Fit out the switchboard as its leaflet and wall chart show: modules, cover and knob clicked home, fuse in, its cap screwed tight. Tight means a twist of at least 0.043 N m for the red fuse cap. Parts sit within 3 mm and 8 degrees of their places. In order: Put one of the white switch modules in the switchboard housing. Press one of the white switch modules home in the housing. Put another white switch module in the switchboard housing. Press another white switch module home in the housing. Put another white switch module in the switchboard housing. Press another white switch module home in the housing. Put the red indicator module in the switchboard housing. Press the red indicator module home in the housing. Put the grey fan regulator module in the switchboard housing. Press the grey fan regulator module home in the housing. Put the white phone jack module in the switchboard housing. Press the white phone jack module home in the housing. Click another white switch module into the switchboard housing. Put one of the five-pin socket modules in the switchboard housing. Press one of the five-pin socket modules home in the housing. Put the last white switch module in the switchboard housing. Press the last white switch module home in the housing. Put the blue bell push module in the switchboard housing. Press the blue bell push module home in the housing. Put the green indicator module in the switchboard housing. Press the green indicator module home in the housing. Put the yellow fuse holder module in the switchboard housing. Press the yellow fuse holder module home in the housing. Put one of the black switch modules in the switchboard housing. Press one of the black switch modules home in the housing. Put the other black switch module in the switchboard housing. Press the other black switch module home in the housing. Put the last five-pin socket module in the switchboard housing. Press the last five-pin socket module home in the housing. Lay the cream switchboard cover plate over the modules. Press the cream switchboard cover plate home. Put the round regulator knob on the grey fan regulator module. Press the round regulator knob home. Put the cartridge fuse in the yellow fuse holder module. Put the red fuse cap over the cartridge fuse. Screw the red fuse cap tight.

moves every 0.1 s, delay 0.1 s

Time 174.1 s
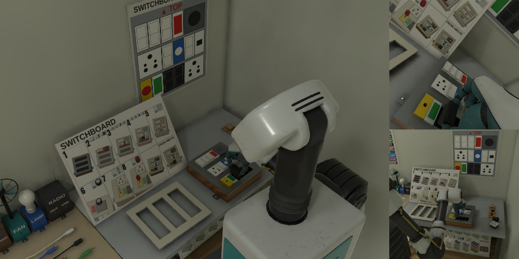C539 R538741493500600500432500573025t515520624i515574625m507545562r490543556l478541551e600721417

R499504498
R498504498
R498505498
R499505498
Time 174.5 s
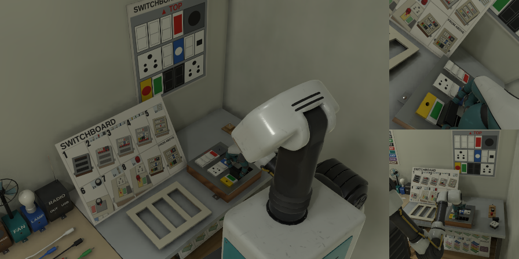C539 R538744493500600500432500573025t515520624i515574625m507545562r490543556l478541551e600722416

R500505499
R499505499
R499504499
R499505499t501523494i503478494
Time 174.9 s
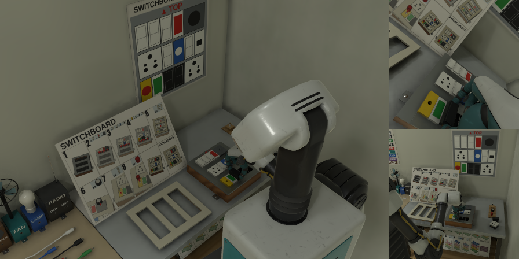C539 R538746493500600500432500573025t515520624i515574625m507545562r490543556l478541551e599722414

R500505499
Rt502524494i504476494
Rt502527493i504474493
Ri504473492
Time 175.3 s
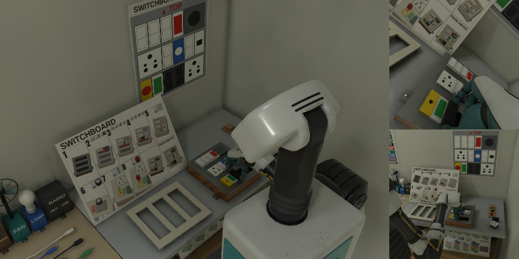C539 R538748493500600500432500573025t514520624i515574625m507545562r490543556l478541551e599723414

hold
Rt502524494i502477494
Rt501510498i500490498
R499499499t500499500i500501500
R499498499t500497500i500503500
R499496499t500495500i500504500
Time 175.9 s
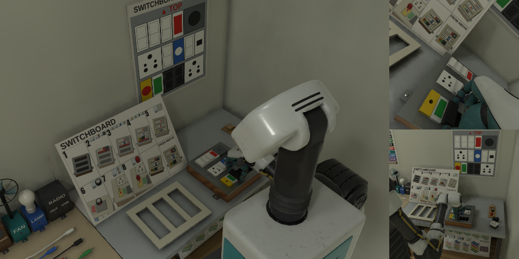C539 R538748493500600500432500573027t514518624i515576625m507545562r490543556l478541551e599723414

R499490499t501493500i500506500m500499504r500498503l500499503
R500483499t501495500m500499506r500497504
R509484491i500502500m500500506r500498506l501498506
R521491481m500500506
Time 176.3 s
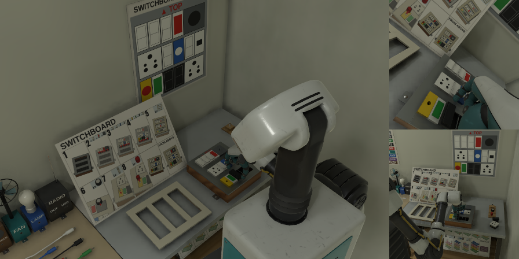C539 R539743492500600500432500573036t515512624i515582625m507545568r490540560l478540555e602721415

R520503480m500499505l500500503
R511510488m500499504r500500502l500500502
R502513495m500499503r500500502
R500514498t500501500r500500502
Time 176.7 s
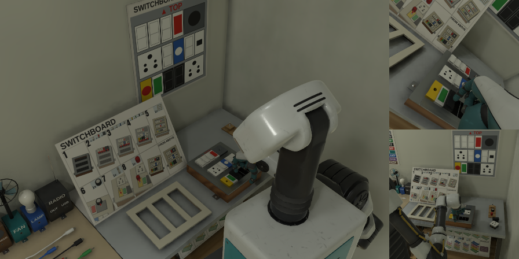C539 R545744487499600501432499573037t515512624i515583625m507544573r490540563l478539558e613717412

R500512499r500500502l501500501
R501511499498500498500i501495500
hold
Ri501496501
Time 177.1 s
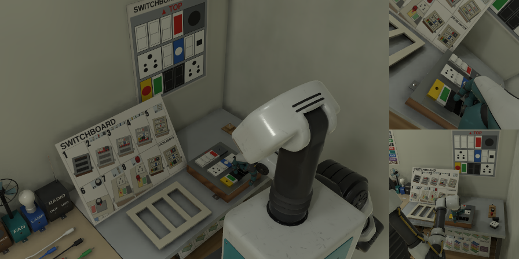C539 R544746487498600502432497573035t515513624i514583625m507543574r490540566l479539559e613718411

Ri502495501
R501504499
R501497500497501498500
R503490504498504498500
R506485514499509498500i501495500
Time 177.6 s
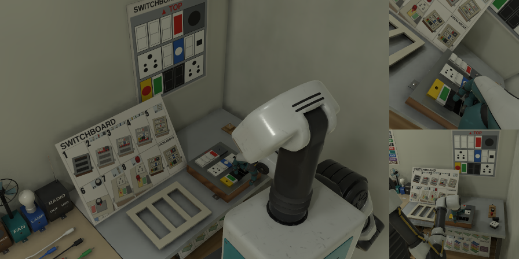C539 R545746487499600501432499574034t515513624i516580626m507543574r490540566l479539559e614717411

R510484525500516499500i500501500
R514490535499523500500i499503500
R518495544500528500500
R521498550500532499500
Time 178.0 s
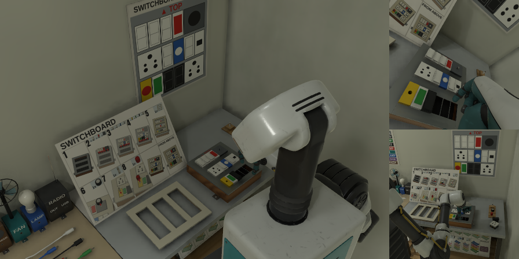C539 R550741498500600500453500588034t515513624i515580626m507543574r490540566l479539559e612716417

R523499554501535499500
R524499557501537499500
R525499559501538499500
R525498558501538499500
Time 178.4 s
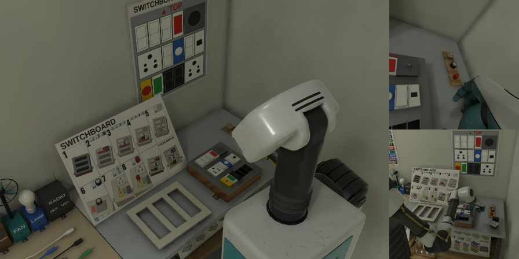C539 R560741520500600499499501600034t515513624i515581626m507543574r490540566l479539559e599717426

R524498553501536499500
R521498547501532499500
R518500542501528499500
R515507534501523499500
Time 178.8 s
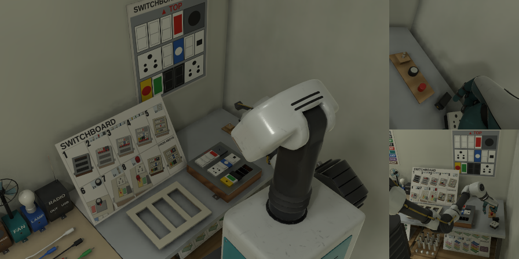C539 R570742543500600499548501588034t515513624i515581626m507543574r490540566l479539559e577707444

R511514525501517499500
R506518512501509499500
R502516504
R500510499
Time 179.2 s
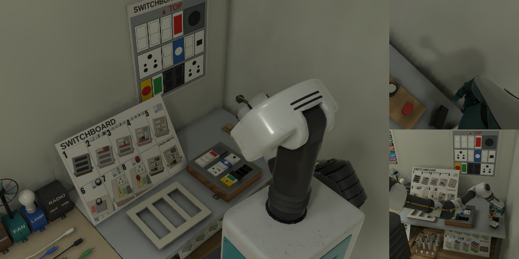C539 R573747550500600499562501579034t515513624i515581626m507543574r490540566l479539559e570700450

R499502498501500500500
hold
hold
hold
hold
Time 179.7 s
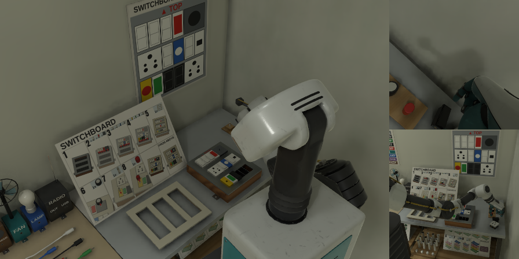C539 R573749550500600500562500579034t515513624i515581626m507543574r490540566l479539559e569700450

hold
R501497498
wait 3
R500501498500501500500
R499505498
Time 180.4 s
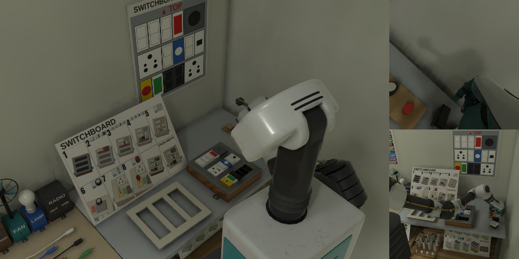C539 R573749550500600500562500579034t515513624i515581626m507543574r490540566l479539559e569700450

R499509499
R499510499
R500509499
R500507498t500505501i500495500
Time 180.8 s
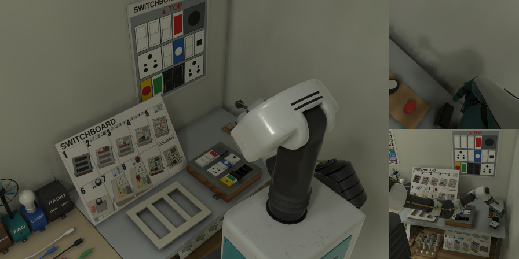C539 R573753550500600500562500578034t515513624i515581626m507543574r490540566l479539559e568699450

R500504498
Rt500505500i500495500
R500499498t500505500i500494500
hold
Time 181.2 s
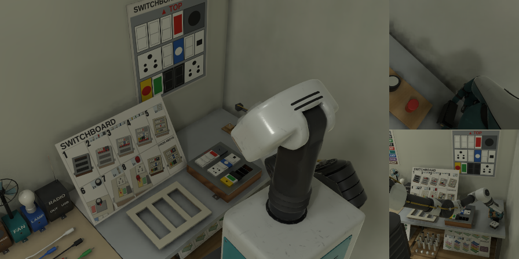C539 R573756551500600500562500578028t515517625i515576626m507543574r490540566l479539559e567699450

Rt501508498i501491498m500500499
Rt502526493i503474493m500500497r500500498l500500498
Rt504540486i506462485r500500497
Rm500500497l500500497
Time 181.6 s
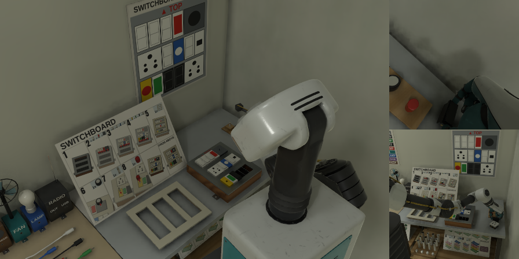C539 R573756550500600500562500578024t515520624i514573625m507543572r490540565l479539558e567699450

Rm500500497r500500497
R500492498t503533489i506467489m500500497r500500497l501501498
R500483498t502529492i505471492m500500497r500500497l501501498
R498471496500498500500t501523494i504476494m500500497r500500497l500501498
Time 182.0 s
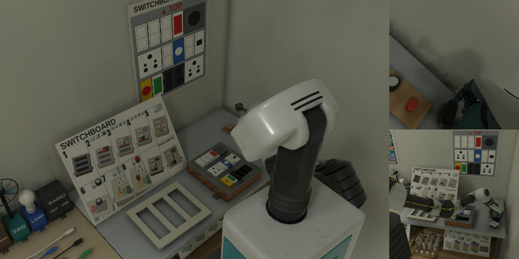C539 R573754550500600500562500578023t515520624i517574626m507543568r490540561l479540555e568700450

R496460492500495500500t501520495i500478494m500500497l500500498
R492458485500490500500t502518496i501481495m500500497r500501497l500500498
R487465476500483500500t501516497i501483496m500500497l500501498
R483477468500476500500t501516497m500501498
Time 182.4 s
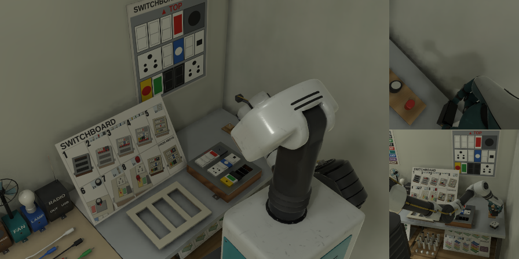C539 R571741547500600500555500584024t515519624i515574625m507543565r491541558l479540553e573703448

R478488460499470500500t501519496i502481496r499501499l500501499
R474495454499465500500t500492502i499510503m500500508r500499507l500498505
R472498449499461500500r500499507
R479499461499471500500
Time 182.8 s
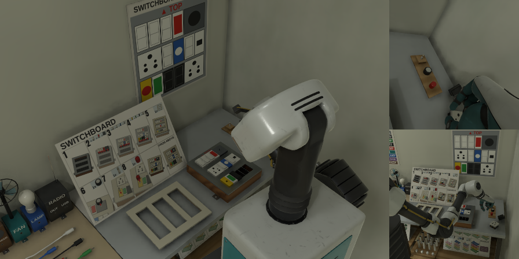C539 R562737531501600500516499599009t515529623i516565625m507543568r490540560l478540555e585712437

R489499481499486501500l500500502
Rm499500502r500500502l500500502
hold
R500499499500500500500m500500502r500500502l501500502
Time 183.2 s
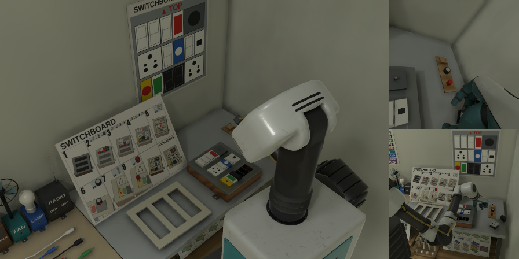C539 R558737524500600500496500600020t515522625i515571626m506543572r490540565l478539558e593715431

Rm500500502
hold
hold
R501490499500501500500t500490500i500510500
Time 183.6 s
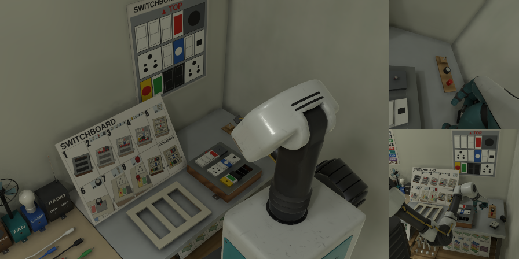C539 R558737524500600500496500600021t515522625i515572626m506543574r490540566l479539560e593715431

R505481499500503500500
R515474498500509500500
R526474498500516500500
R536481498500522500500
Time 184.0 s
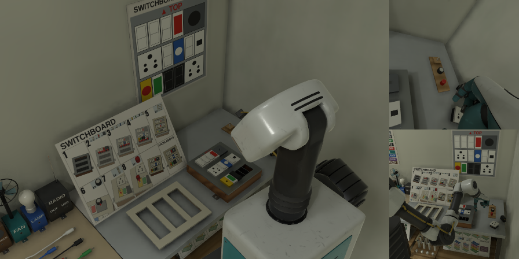C539 R564729524500600500508500600035t515512625i515581626m506543574r490540566l479539560e598712434

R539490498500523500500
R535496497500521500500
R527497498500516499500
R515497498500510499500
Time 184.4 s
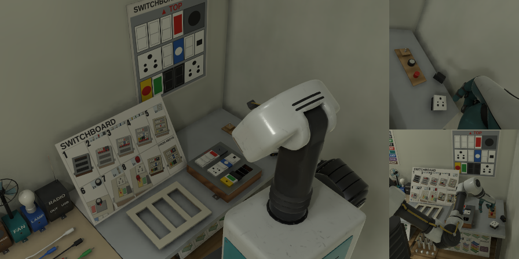C539 R576727523500600500534500594035t515512625i515581626m506543574r490540566l479539560e605708434

hold
R500499499
hold
hold
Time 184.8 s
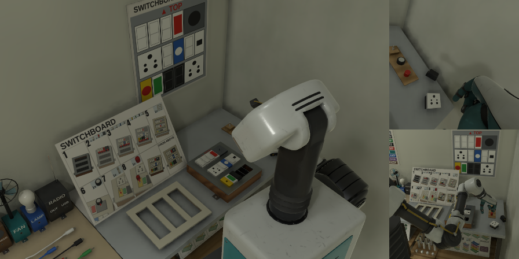C539 R579727523500600500539500592035t515512625i515581626m506543574r490540566l479539560e607707434

hold
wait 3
R498498505499494497500t500501500i500499500
R497499511498486494500
R497499517498478491500
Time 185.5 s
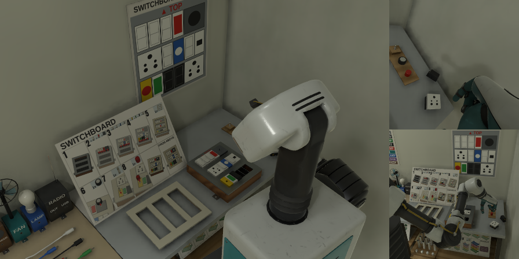C539 R579727525504600498531500595035t515513625i515581626m506543574r490540566l479539560e604707435

R497499521498473488500
R496498526499467485500
R496498528501463483500
R496498529504460482500
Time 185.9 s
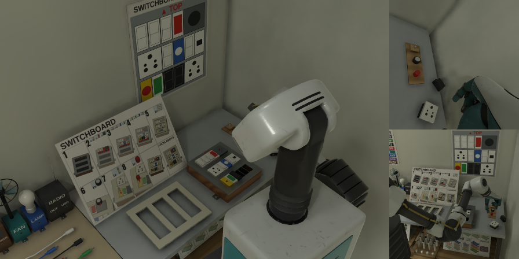C539 R578727534521598500495501600034t515513625i515581626m506543574r490540566l479539560e600706439

R497499530507458482500
R498499530510457482500
R499499529512458484500
R500499527514460487500
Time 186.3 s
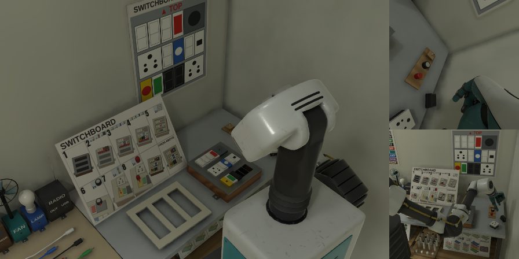C539 R578727549537588530436501577034t515513625i515581626m506543574r490540566l479539560e598703443

R501501525514462489500
R501512522513467492500
R501524518512472494500
R501537512509481497500
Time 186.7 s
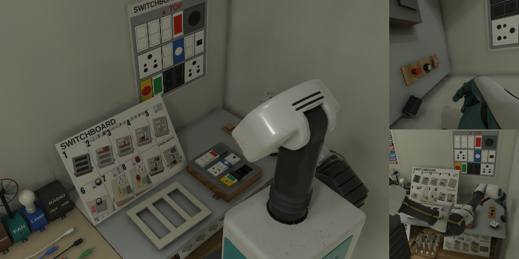C539 R578732560527576560409501540034t515513625i515581626m506543574r490540566l479539560e600700445

R501542507506488498500
R500538502
R500528499
R499515498501499500500
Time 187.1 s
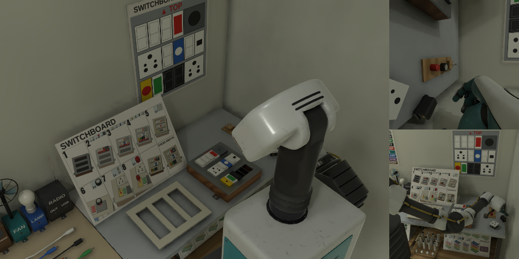C539 R578746562521572566405500531034t515513625i515581626m506543574r490540566l479539560e596701445

R500504498
hold
hold
hold
hold
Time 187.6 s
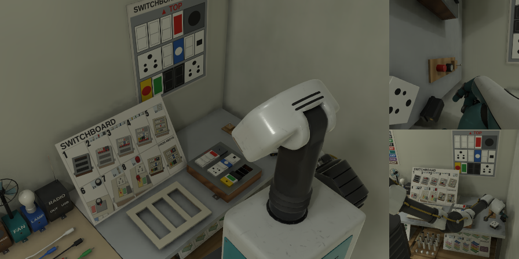C539 R578749562521572566405500530034t515513625i515581626m506543574r490540566l479539560e595701446

hold
hold
R500496497
hold
R500497498
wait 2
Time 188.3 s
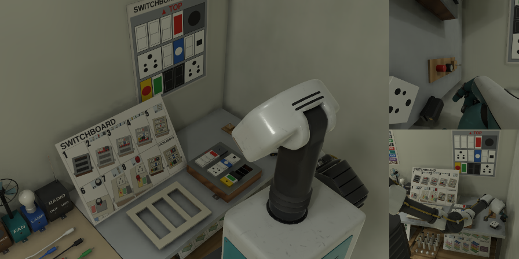C539 R578748562521572567405500530034t515513625i515581626m506543574r490540566l479539560e595701445

R498502498503500500500
R498505497505500499500
R498508497507500498500
R499508497507499497500
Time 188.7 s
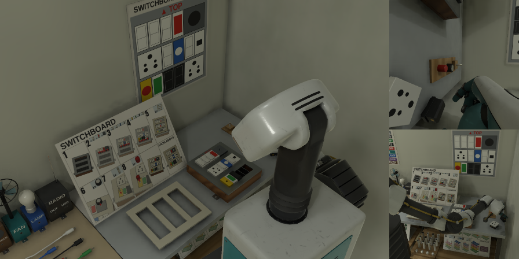C539 R578750562522569569405500530034t515513625i515581626m506543574r490540566l479539560e595703444

R499510497
R499511498502500500500
R499510499
R499508498t500506500i500494500
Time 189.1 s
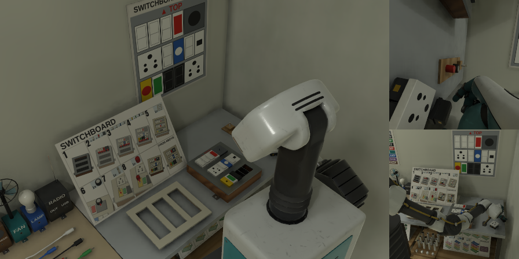C539 R578755562522565573404500529034t515513625i515581626m506543574r490540566l479539560e593704443

R499504498t500512500i500488500
R500502498t500512500i500489500
Rt500506499i500493499m500500499
Rt502519495i503479494m500500497r500500498l500500498
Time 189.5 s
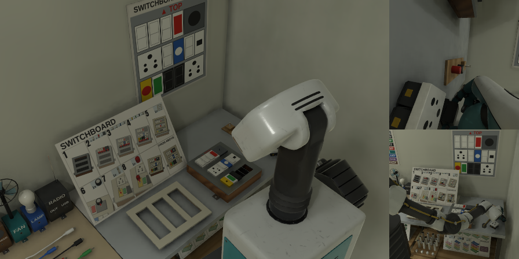C539 R577758562522565573404499529021t515522625i515572626m506543574r490540566l479539560e592704444

Rt504533488i505465486r500500497
Rt505539485i506462483m500500497l500500497
Rt504540484i505460482m500500497r500500497
Rt504539484i505461482m500500497r500500497l501501498
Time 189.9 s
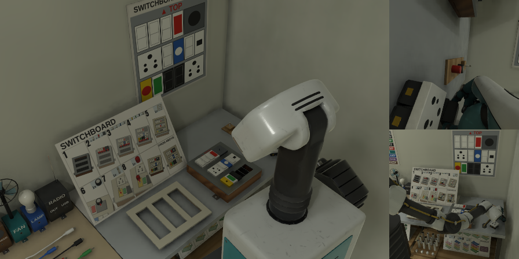C539 R578757562522564573404499530019t515523624i516570625m506543571r490540563l479539557e592704444

Rt504536486i505464485m500500497l501501498
Rt504531489i505468488m500500497r500500497l500501498
Rt503527491i503472490m500500497l500500498
R499493498t503522494i504476493m500500497r499500497l500500498
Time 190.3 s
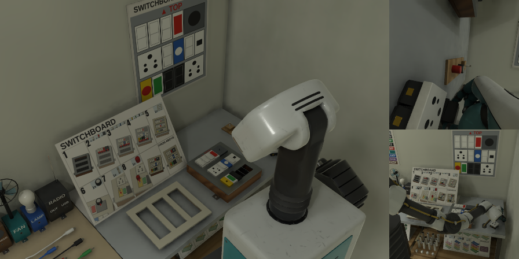C539 R578758562522565573404500530019t515523624i514570625m506543567r491540560l479540555e592704444

R499484498t502520495i503479494m500500497l500501498
R499475495497501500500t501518495i503481495m500501498r500501498l500501498
R497469490492503502500t501517496i503482496
R495471485485507505500t501519495i504480495m500501499r500501499l500501499
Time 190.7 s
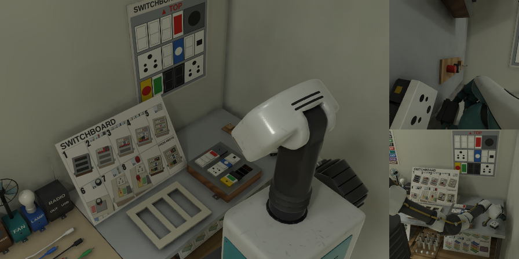C539 R577752561523567571405500530020t516522624i514570625m506544563r490541557l478541552e596704442

R493480480478510509500t501526493i504474492r499502499
R491489475472512512500t502527492i504473491
R491493471468514515500t502528491i504472490
R491495470467515517500t502527492i504473491
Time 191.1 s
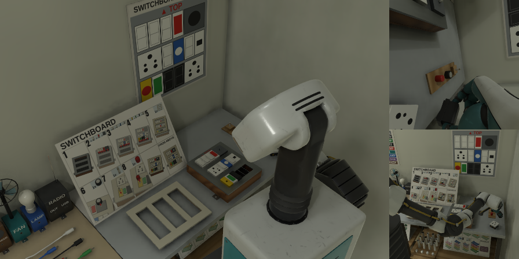C539 R575746554521585548409499541020t515522624i515570625m506545563r490542556l478542551e597703443

R491496469467515519500
R492497470469514520500t503529491i504472490
R494498471472513521500t503528492i505473491
R495506475477511518500t502526492i504474491
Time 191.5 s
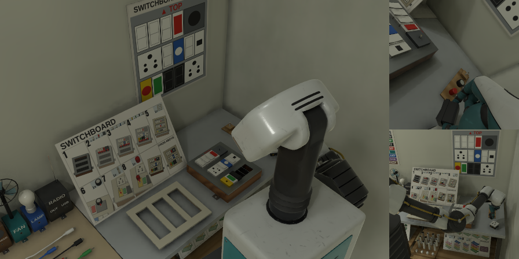C539 R570746539499600500421500561020t515522624i515570625m506545563r490543556l478542551e599697447

R496517480482509515500
R497524486489506510500i503475492
R498524492495503505500t502525493
R499518497i504476492
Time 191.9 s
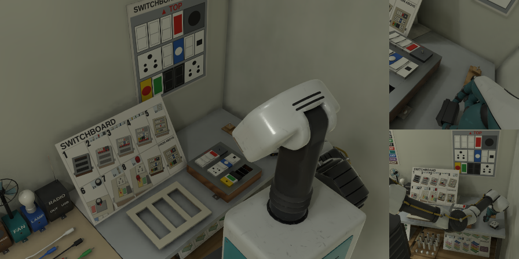C539 R568754532480596479428500569020t515522624i515570625m506545563r490543556l478542551e599697447

R499510499t502524493
R500506498
R500504498
R500502498
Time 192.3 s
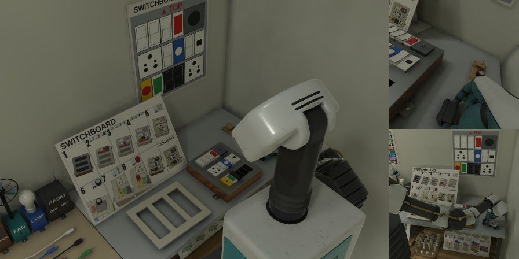C539 R568758532479596479428500569020t515522624i514570625m506545563r490543556l478542551e596697448

hold
Rt502527492i504474492
Rt502528491i505473491
hold
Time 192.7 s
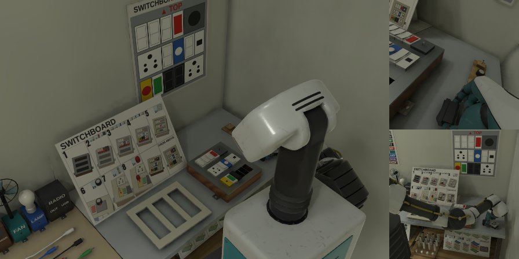C539 R568759532480596479428500569020t515522624i514570625m506545563r490543556l478542551e596697448

Rt501521494i503479494
R500498498t500507499i499493499
R500497498t500499500i498501500
Rt500497500i499503500
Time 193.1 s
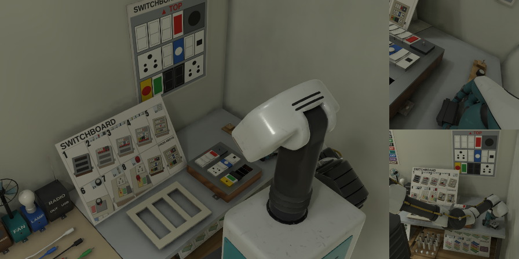C539 R568759532480596479428500569021t514521624i515571626m506545563r490543556l478542551e596697448

R500496498t501495500i500505500
R500495498t501489500i501511500m500499505r500500503l501498503
R500493498501500499500t501492500i501509500m500498507r500499504l500499503
R498491496505500495500t500496500i500505500m500498507r500498507l500499504
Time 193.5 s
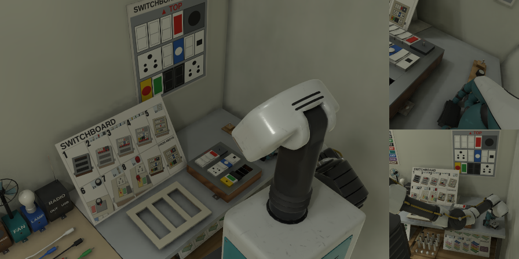C539 R568758532480596479428500569033t515513624i515580626m506544565r490542558l478541553e597698448

R497488494510500491500m500500506r500499504l500499502
R495486492515500486500m500501504r500501503l500500502
R493484491519500482500m500501503r500500502l500500502
R491485491522500479500r500500502
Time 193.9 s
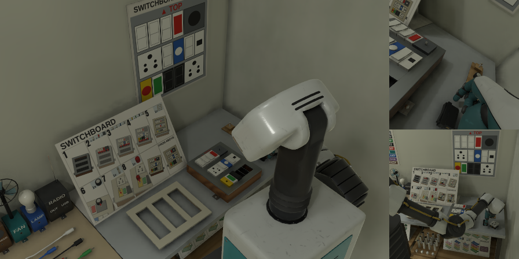C539 R568755531491599491428500569036t515511624i515582626m506543572r490541563l478540556e603702441

R491489490524500478500l501500502
R491493491524500479500r500500501
R493496492521500481500r500499501
R495498494515500485500l500499501
